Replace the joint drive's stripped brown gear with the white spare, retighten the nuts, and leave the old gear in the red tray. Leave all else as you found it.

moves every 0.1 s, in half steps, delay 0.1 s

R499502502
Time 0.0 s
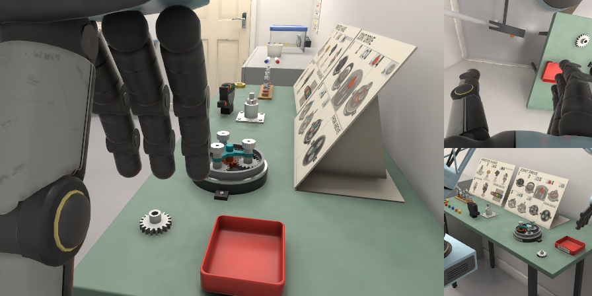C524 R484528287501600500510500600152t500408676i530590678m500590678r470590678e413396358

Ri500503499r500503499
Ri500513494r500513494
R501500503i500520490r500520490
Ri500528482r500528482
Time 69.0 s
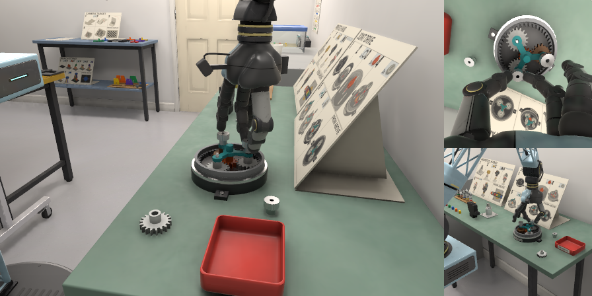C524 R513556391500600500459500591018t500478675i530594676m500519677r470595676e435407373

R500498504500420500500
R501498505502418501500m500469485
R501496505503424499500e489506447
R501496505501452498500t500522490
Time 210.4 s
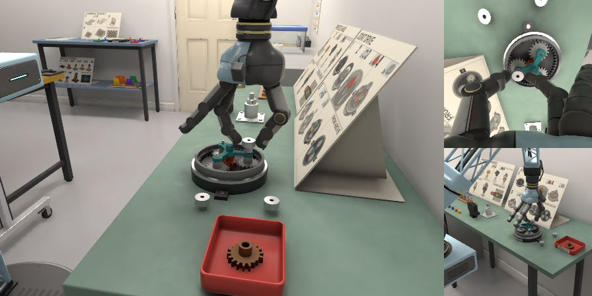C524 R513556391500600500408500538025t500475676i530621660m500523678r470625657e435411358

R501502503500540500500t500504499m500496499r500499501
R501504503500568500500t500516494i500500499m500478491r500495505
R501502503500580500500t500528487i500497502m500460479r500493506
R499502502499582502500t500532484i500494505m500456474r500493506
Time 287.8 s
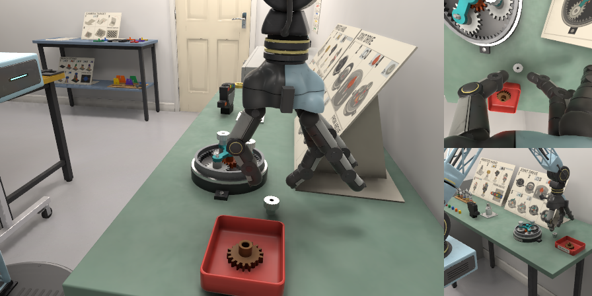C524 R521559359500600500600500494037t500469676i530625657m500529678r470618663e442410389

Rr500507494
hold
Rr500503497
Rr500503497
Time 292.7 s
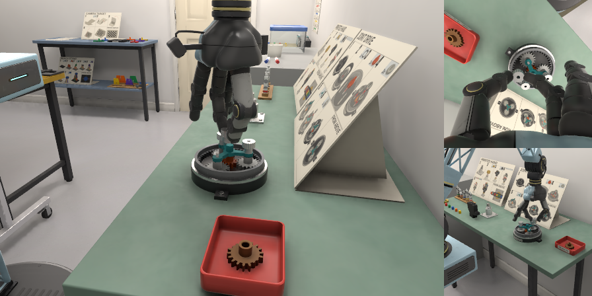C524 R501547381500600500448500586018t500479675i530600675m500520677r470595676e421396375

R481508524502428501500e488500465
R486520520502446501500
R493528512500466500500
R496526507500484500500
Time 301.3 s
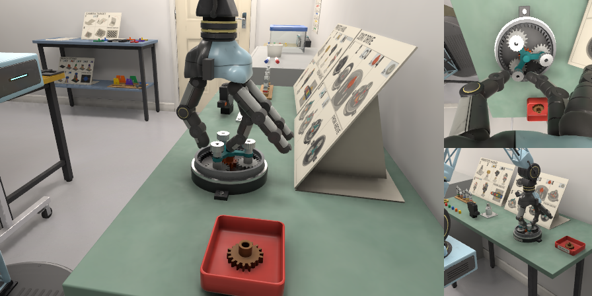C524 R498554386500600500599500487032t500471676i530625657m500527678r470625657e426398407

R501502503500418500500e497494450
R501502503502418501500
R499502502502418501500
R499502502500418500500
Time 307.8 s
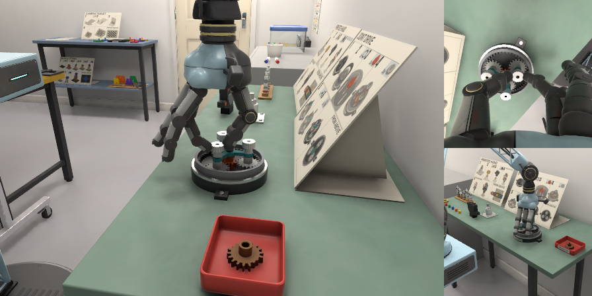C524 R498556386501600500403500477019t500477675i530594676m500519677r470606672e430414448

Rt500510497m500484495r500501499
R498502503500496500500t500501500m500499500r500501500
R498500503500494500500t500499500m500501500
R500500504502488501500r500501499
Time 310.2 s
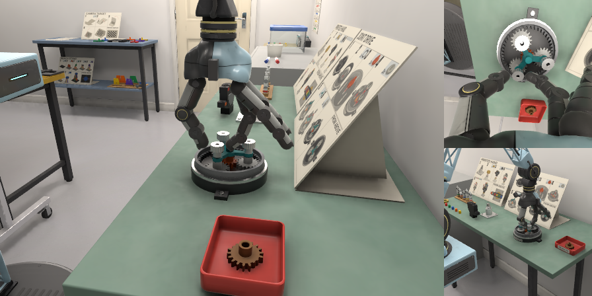C524 R498554386500600500600500502032t500471675i530625657m500526678r470624657e426398406

R500502500502416501500
R499504502502416501500
R499502502502418501500
R499502502500418500500
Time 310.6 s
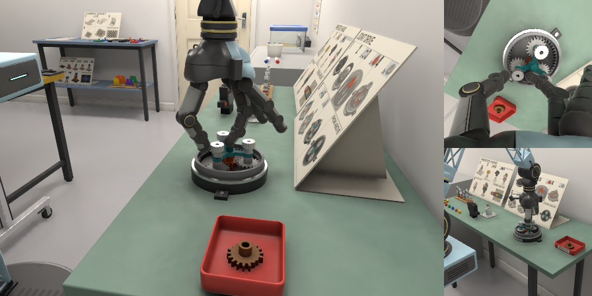C524 R498555386500600500580500560032t500471675i530625657m500526678r470624657e426397398

R501502503501418498500
R501502503501418498500
R499502502500418500500e494498450
R499502502500418500500
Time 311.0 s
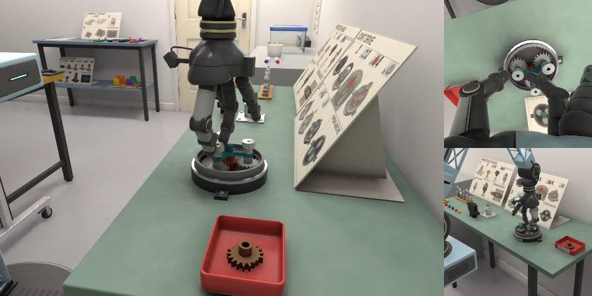C524 R498555385500600500530500595032t500471675i530625657m500526678r470624657e425397391

R501502503502418501500
R500502500502418501500
R501502503500416500500
R500502504500416500500
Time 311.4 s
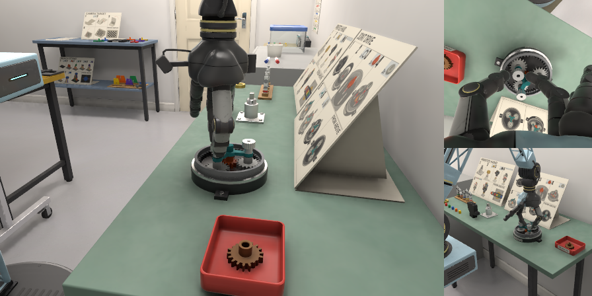C524 R497555385500600500477500597032t500471675i530625657m500526678r470624657e425397385

R501502503500418500500e492502451
R500504500500418500500
R500506504500418500500
R500510504501424498500
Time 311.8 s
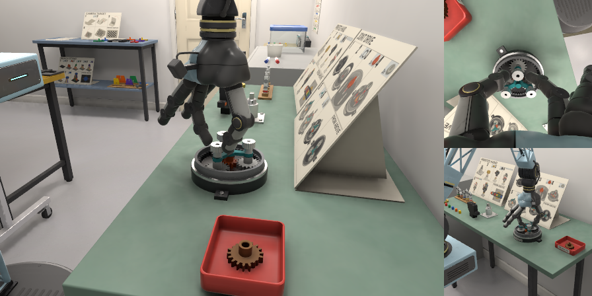C524 R497555385500600499424500565032t500471675i530625657m500526678r470624657e425398378

R501508503501452498500
R499504502500482500500
R501502503
hold
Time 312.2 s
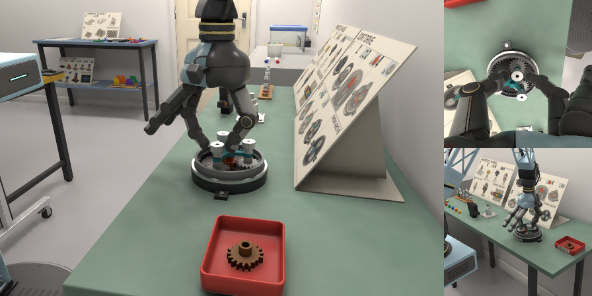C524 R497556386500600500408500540032t500471675i530625657m500526678r470624657e425399373

Rt500501500m500499500
R499504502500502500500t500504500m500496500
hold
R501502503500504500500t500504500m500496500
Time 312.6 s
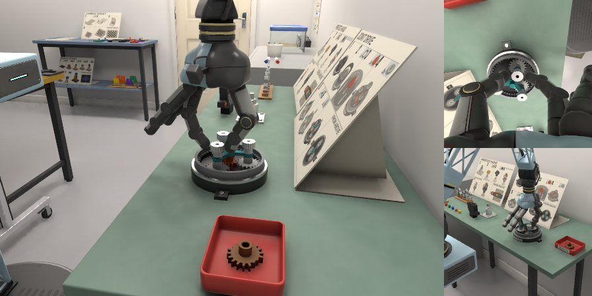C524 R497556385500600500409500541027t500473675i530625657m500523678r470624657e425399373

R501502503500512500500t500504500m500496500
R501502503500540500500t500503499i500499501m500495498r500500501
R502504501499568502500t500516494i500495505m500476490r500496504
R501504503499580502500t500529486i500493506m500457475r500493506
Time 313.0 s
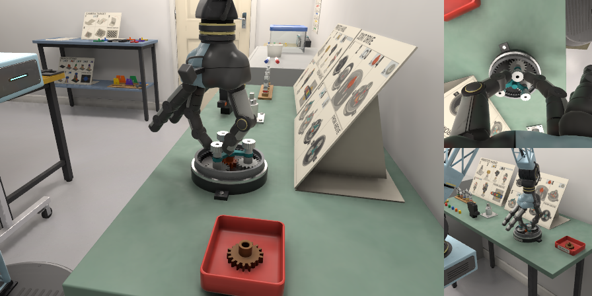C524 R497556385500600500424500565021t500476675i530624658m500520677r470624657e426399376

R501502503500584500500t500536481i500493506m500450467r500493506
R500502500500584500500t500534482i500492506m500451468r500492506
R500502500499582502500i500492506m500451469r500492506e496494523
R501500503497582501500t500533483i500492506r500492506
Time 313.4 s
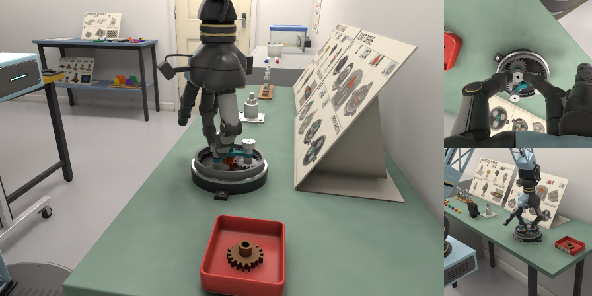C524 R497556385500600501468499595018t500478674i530616664m500519676r470616664e426398382

R501500503497584501500i500492505r500492505
R501502503498584499500i500492505r500492505
R501502503498582499500i500494504r500492505
R501500503499582502500i500493504r500492505
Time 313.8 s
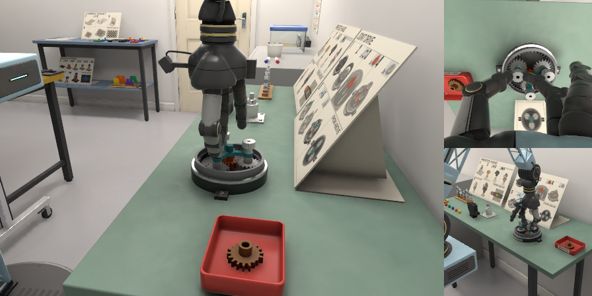C524 R498556386500600500536499593018t500478674i530605671m500519676r470605671e426397392

R502502501499584502500
R501502503497584501500i500498501
R501502503497582501500i500498501
R501502503499582502500
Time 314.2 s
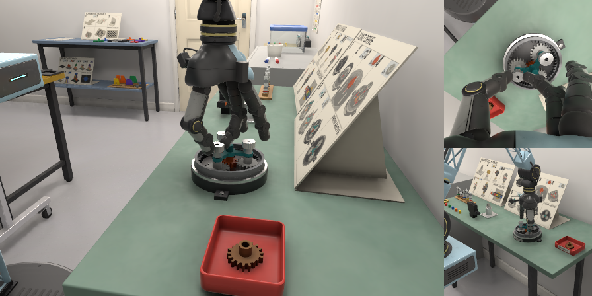C524 R498556386500600500584500555018t500478674i530601674m500519676r470600675e427398399

R501502503499584502500
R501502503497584501500
R501502503497582501500i500498501
R499502502498582499500
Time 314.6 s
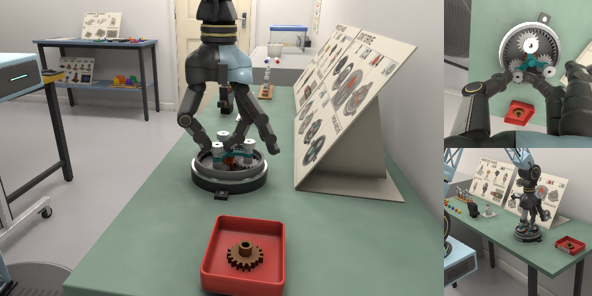C524 R498556386500600500600500496018t500478674i530600675m500519676r470600675e427398407

R499502502500584500500e503504523
R499502502499584502500
R501502503499582502500
R499502502499582502500
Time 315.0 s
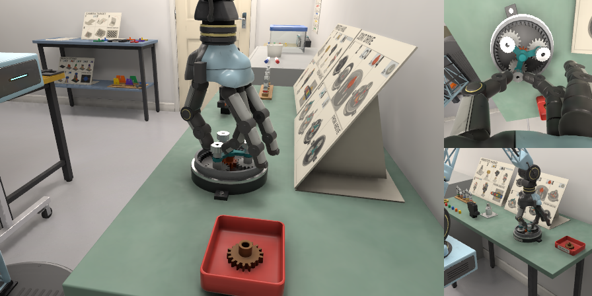C524 R498556386501600500579500438018t500478674i530598675m500519676r470600675e427400416

R498502503499582502500
R498502503499584502500
R498502503500584500500
R498502503500582500500
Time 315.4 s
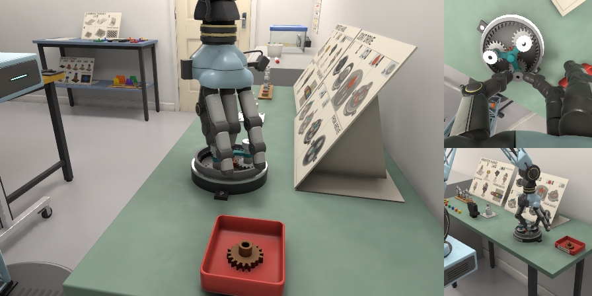C524 R498556386500600500535500406018t500478674i530598675m500519676r470599675e428402422

R498502503499582502500
R498502503499584502500
R498502503499584502500
R498502503500582500500e510518527
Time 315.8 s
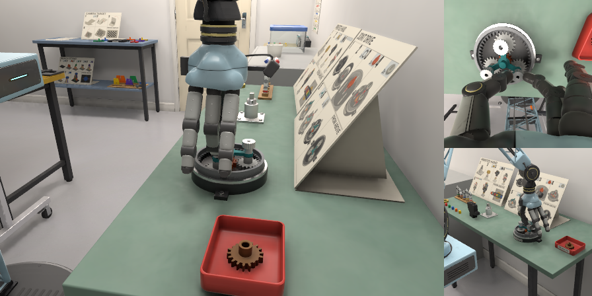C524 R498556386500600500467500406018t500478674i530598675m500519676r470599675e429406433

R498504503498582499500
R498502503498584499500
R498502503499584502500
R498504503500582500500
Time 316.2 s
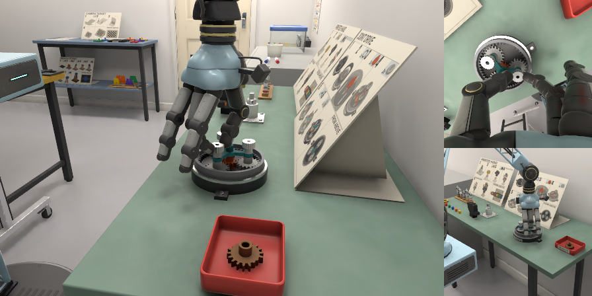C524 R498556386500600500418500442018t500478674i530598675m500519676r470599675e429411443

R498504503500576500500
R498502503500548500500
R498502503500518500500
hold
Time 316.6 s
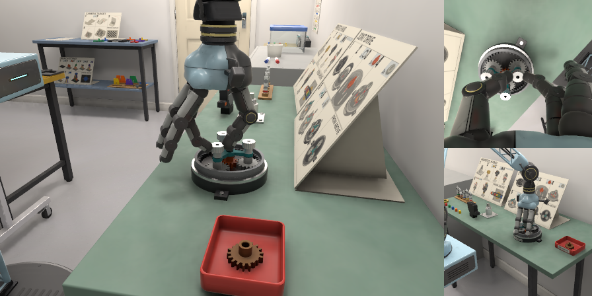C524 R498556386500600500403500476018t500478674i530598675m500519676r470599675e430415448

hold
Rt500517493m500473488
R498502503499496502500t500499500m500499500
R498500503499494502500m500500501
R500498504500486500500m500501500
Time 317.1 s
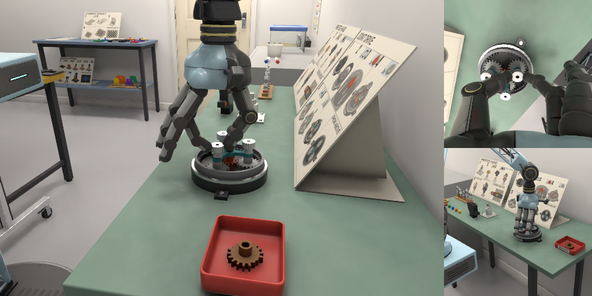C524 R498556386500600500403500475022t500475675i530598675m500520677r470599675e430415448

R501496503501460498500t500500499
R501496503500432500500m500500499
R500496500500418500500t500497500m500502499e503470439
R501500503502416501500
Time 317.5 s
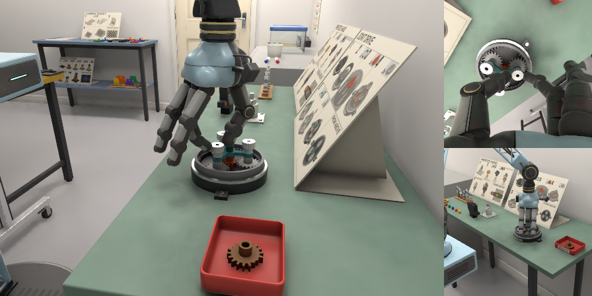C524 R498555386500600500422500437024t500475674i530598675m500522677r470599675e428410442

R502502501502416501500t500498500
R502502501500416500500i500509495m500503500r500508495
R499500502500418500500t500499501i500514491m500503501r500514491
R498500503502418501500t500499501i500515491r500515491
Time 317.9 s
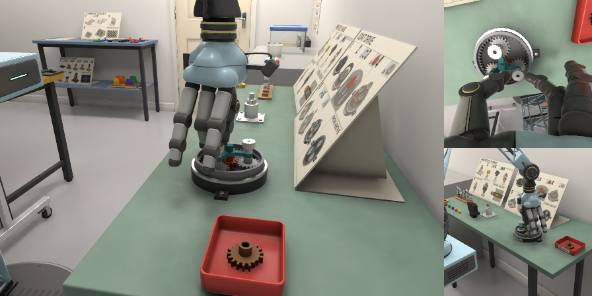C524 R498555386500600500474500404029t500473674i530605672m500525677r470606671e428405432

R502502501502418501500t500498501i500514490m500502501r500515489
R502502501501416498500i500512491r500511491
R501500503500416500500i500509492r500509493e499484442
R499500502502418501500i500507494r500506495
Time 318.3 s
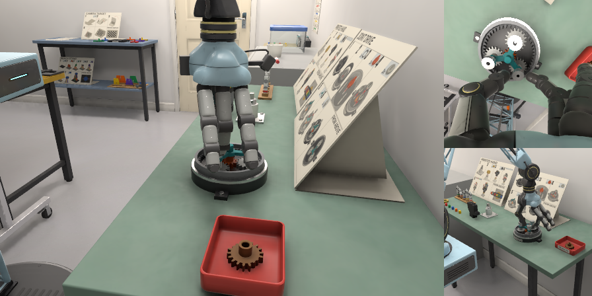C524 R498555386500600500535500406032t500471675i530620661m500526678r470621660e427401423

R501502503502418501500m500501500
R500502500502418501500
R501500503500418500500
R501502503501418498500
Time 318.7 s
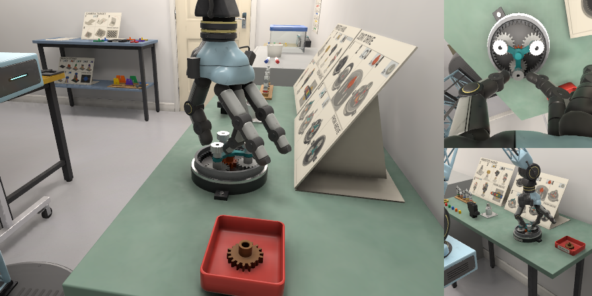C524 R498555386500600500583500444033t500471675i530624657m500527678r470624657e427399415

R499502502502418501500
R500502500502416501500e499492446
R502500501500416500500
R501502503500418500500
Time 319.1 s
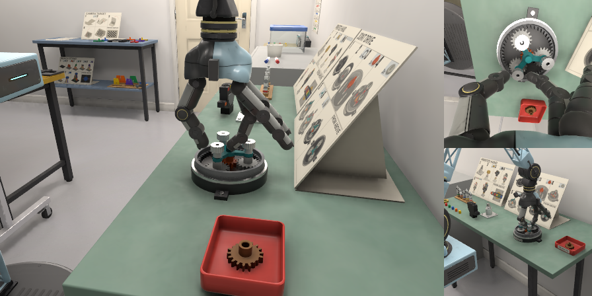C524 R498555386500600500600500503033t500471675i530624657m500527678r470624657e426398407

R501502503500418500500
R501502503502418501500
R499502502502418501500
R499502502500418500500
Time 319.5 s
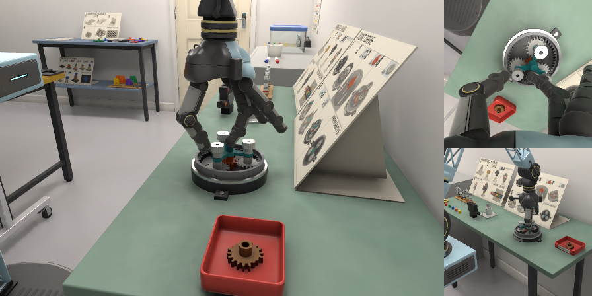C524 R498555386500600500580500560033t500471675i530624657m500527678r470624657e426397399

R499502502501418498500
R499502502502418501500
R500502500502416501500
R501502503500416500500e494498450
